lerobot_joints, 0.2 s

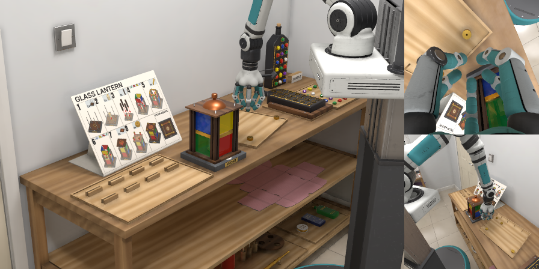R joints 52 50 111 1 19 -105, 347 -365 162, 0 1 -100, 62 78 1, 34, tips 0 -25 146, 24 -8 146, 15 21 147, -15 20 146, -24 -7 146. Torso joints 860. Base. Camera 449 1872 988, 3 -92 -39, -100 -4 1
{"j1.pos": 52.1, "j2.pos": 50.3, "j3.pos": 110.7, "j4.pos": 1.3, "j5.pos": 19.4, "j6.pos": -104.7, "grip.pos": 22, "thumb_x.pos": 0.0, "thumb_y.pos": -24.7, "thumb_z.pos": 146.4, "index_x.pos": 24.0, "index_y.pos": -7.9, "index_z.pos": 146.4, "middle_x.pos": 14.7, "middle_y.pos": 20.7, "middle_z.pos": 146.6, "ring_x.pos": -14.9, "ring_y.pos": 20.4, "ring_z.pos": 146.3, "little_x.pos": -24.0, "little_y.pos": -7.4, "little_z.pos": 146.2, "t1.pos": 860.3, "forward.pos": 0.0, "left.pos": 0.0, "turn_left.pos": 0.0}

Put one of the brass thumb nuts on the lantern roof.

{"j1.pos": 53.8, "j2.pos": 57.9, "j3.pos": 106.5, "j4.pos": 0.5, "j5.pos": 15.7, "j6.pos": -105.9, "grip.pos": 22, "thumb_x.pos": 0.0, "thumb_y.pos": -24.7, "thumb_z.pos": 146.6, "index_x.pos": 24.0, "index_y.pos": -7.9, "index_z.pos": 145.6, "middle_x.pos": 15.3, "middle_y.pos": 20.9, "middle_z.pos": 145.8, "ring_x.pos": -14.8, "ring_y.pos": 20.7, "ring_z.pos": 145.6, "little_x.pos": -24.3, "little_y.pos": -7.4, "little_z.pos": 145.5, "t1.pos": 860.4, "forward.pos": 0.0, "left.pos": -0.1, "turn_left.pos": 0.0}
